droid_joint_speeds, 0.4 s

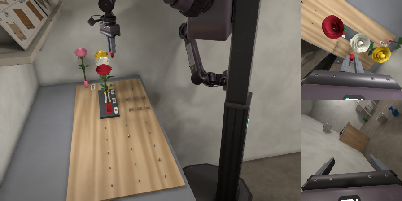R joints 36 14 -141 82 -80 13 -167, -102 -291 884, -82 -55 -18, -21 57 -79, 110. L joints 122 42 -121 109 -74 19 33, 463 194 1169, 0 -1 -100, 86 -51 0, 15. Torso joints 901. Base. Camera -217 1272 1552, 37 -81 -46, -92 -40 -4

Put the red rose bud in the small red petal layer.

[0.00, 0.00, 0.00, -0.01, 0.00, 0.00, -0.01, 0.00, 0.31, 0.53, -0.26, 0.06, -0.20, -0.01, -0.54, 0.87, 0.001, 0.000, 0.000, 0.000]
